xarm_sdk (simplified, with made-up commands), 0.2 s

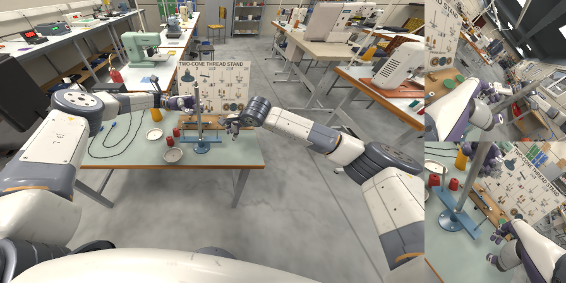R 586 -8 101, 0 0 -100, 90 43 0, 28, tips 15 25 124, 24 69 126, 6 68 125, -10 40 66, -21 39 60. L 591 148 211, -72 -70 -4, -70 72 0, 30, tips 15 -24 124, 23 -69 125, 6 -69 125, -10 -40 66, -21 -40 59. Camera 128 12 556, 66 10 -74, 15 -99 0
right.set_servo_cartesian([586.4, -8.2, 101.4, 179.9, 0.1, 115.6])
right.set_gripper_position(249)
right.move_thumb(14.9, 25.3, 124.5)
right.move_index(23.8, 68.7, 125.6)
right.move_middle(6.2, 68.1, 125.1)
right.move_ring(-9.7, 39.9, 65.6)
right.move_little(-21.5, 39.0, 59.6)
left.set_servo_cartesian([590.7, 148.0, 211.4, -176.7, -87.9, -139.2])
left.set_gripper_position(263)
left.move_thumb(14.7, -24.2, 124.2)
left.move_index(23.4, -68.8, 125.1)
left.move_middle(6.3, -69.0, 124.9)
left.move_ring(-9.9, -40.0, 65.7)
left.move_little(-21.2, -39.6, 58.8)

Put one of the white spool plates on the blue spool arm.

right.set_gripper_position(247)
right.move_thumb(14.7, 25.1, 124.4)
right.move_index(23.8, 68.6, 125.6)
right.move_middle(6.2, 68.4, 125.1)
right.move_ring(-9.7, 40.4, 65.4)
right.move_little(-21.3, 39.0, 58.9)
left.set_servo_cartesian([595.1, 157.7, 209.0, -179.9, -86.5, -126.4])
left.set_gripper_position(264)
left.move_thumb(14.7, -24.3, 124.2)
left.move_index(23.5, -68.9, 125.0)
left.move_ring(-9.9, -40.4, 65.6)
left.move_little(-21.6, -39.6, 58.5)
